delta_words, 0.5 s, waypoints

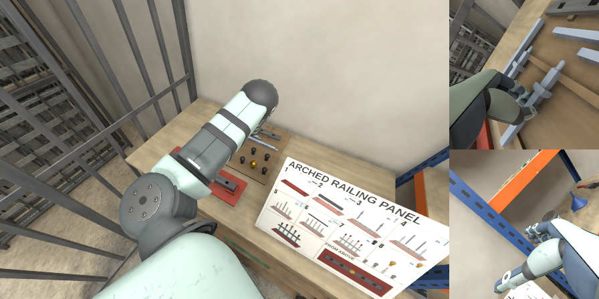R 499 258 -97, -7 -1 100, 99 13 7, 81, tips 13 -10 103, 18 89 104, 3 90 105, -11 90 102. L 10 659 563, 1 100 1, 78 0 -63, 7, tips 13 -27 105, 18 -47 106, 3 -46 105, -10 -43 103. Base. Head 54 52. Camera 687, 0 78 62, 100 0 0

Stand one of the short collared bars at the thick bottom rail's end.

R right 0 L up 10 tipaway 0 close 7t501485495i499509497m500502499r500502499 B500500500
